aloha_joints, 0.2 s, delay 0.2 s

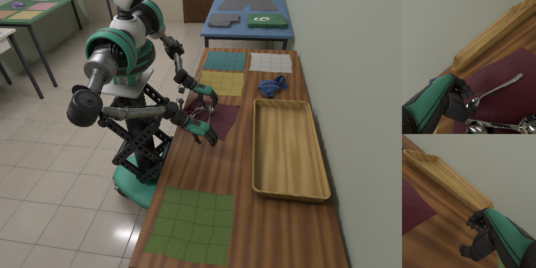R joints 17 85 -49 130 7 -44 82, 419 -286 865, 21 1 -98, 98 1 22, 47, tips 14 16 124, 21 78 125, 4 78 125, -13 78 122, -27 81 109. L joints 24 36 -70 123 -19 -80 76, 386 43 821, 25 0 -97, -97 0 -25, 23, tips 15 -28 124, 21 -66 125, 4 -66 125, -12 -67 121, -27 -69 109. Torso joints 295. Base. Camera 566 -1150 1680, -14 74 -66, 99 16 -3
[0.426, 0.622, -1.214, 2.144, -0.327, -1.402, 1.321, 0.24, 0.015, -0.028, 0.124, 0.021, -0.066, 0.125, 0.004, -0.066, 0.125, -0.012, -0.067, 0.121, -0.027, -0.069, 0.109, 0.298, 1.485, -0.849, 2.274, 0.118, -0.764, 1.427, 0.49, 0.014, 0.016, 0.124, 0.021, 0.078, 0.125, 0.004, 0.078, 0.125, -0.013, 0.078, 0.122, -0.027, 0.081, 0.109, 0.295, 0.000, 0.000, 0.000]

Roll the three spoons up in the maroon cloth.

[0.414, 0.628, -1.219, 2.144, -0.350, -1.400, 1.338, 0.23, 0.016, -0.028, 0.124, 0.021, -0.066, 0.125, 0.004, -0.065, 0.125, -0.012, -0.065, 0.121, -0.027, -0.068, 0.109, 0.304, 1.493, -0.844, 2.263, 0.136, -0.750, 1.418, 0.52, 0.015, 0.015, 0.124, 0.021, 0.080, 0.125, 0.004, 0.079, 0.125, -0.013, 0.080, 0.122, -0.027, 0.082, 0.109, 0.295, 0.000, 0.000, 0.000]
